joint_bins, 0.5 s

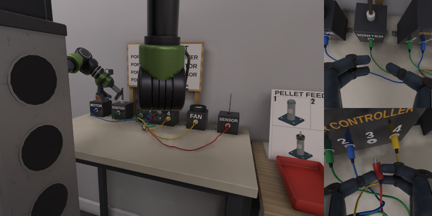R joints -24 -2 97 27 -55 102, 534 -13 55, 47 -5 -88, -11 -99 0, 5, tips 0 -11 127, 12 12 130, -12 11 130. L joints 10 -7 114 46 -86 73, 519 200 127, 52 -3 -86, -3 -100 2, 26, tips 0 22 130, 12 -21 131, -12 -21 130. Torso joints 691. Base. Camera -303 -366 312, 91 34 -22, 35 -93 2

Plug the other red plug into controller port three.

137 158 97 136 91 145 0 128 128 128 128 128 128 128 128 128 128 128 128 128 128 128 53 128 128 128 128 128 128 128 128 128 128 128 128 128
